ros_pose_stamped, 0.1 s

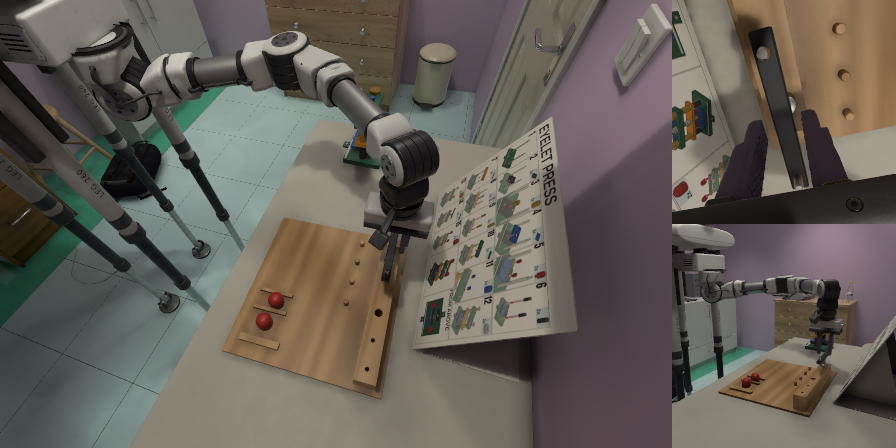R 851 -151 115, 0 0 -100, -100 1 0, 28. Base. Camera 852 -489 639, -19 56 -81, 97 26 -5
pose: {position: {x: 0.8513, y: -0.1505, z: 0.1154}, orientation: {x: -0.703, y: 0.711, z: 0.002, w: 0.000}}
gripper: {position: 0.0281}
base: {forward: 0.0000, left: 0.0000, turn_left: 0.000}

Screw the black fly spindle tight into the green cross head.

pose: {position: {x: 0.8513, y: -0.1505, z: 0.1024}, orientation: {x: -0.703, y: 0.711, z: 0.002, w: 0.000}}
base: {forward: 0.0001, left: 0.0000, turn_left: 0.000}
